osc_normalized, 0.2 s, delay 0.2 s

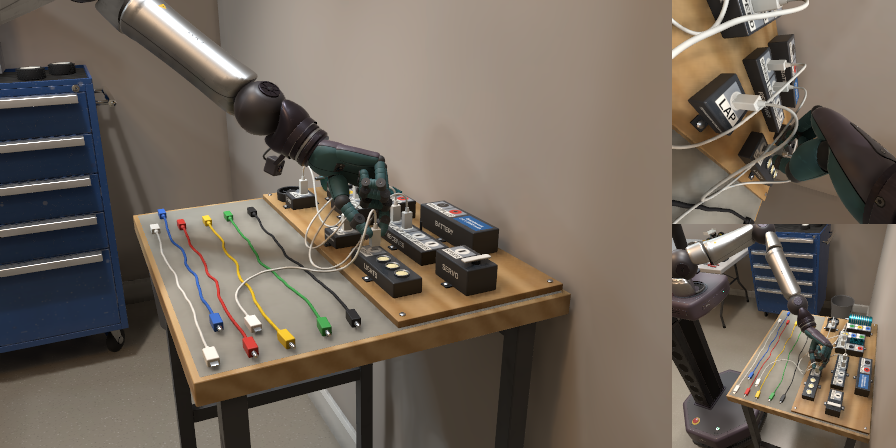R 631 -103 884, 0 -71 -70, 100 0 0, 1, tips 16 35 124, 16 58 125, 7 44 63, -10 43 56, -22 42 51. Base. Camera 265 -842 1190, 36 87 -34, 92 -39 -2

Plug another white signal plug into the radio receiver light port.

[0.000, 0.000, 0.000, 0.000, 0.000, 0.000, 0.99, -0.001, 0.006, -0.002, 0.000, 0.000, 0.000, 0.000, 0.000, 0.000, 0.000, 0.000, 0.000, 0.000, 0.000, 0.000, 0.000, 0.000, 0.000]
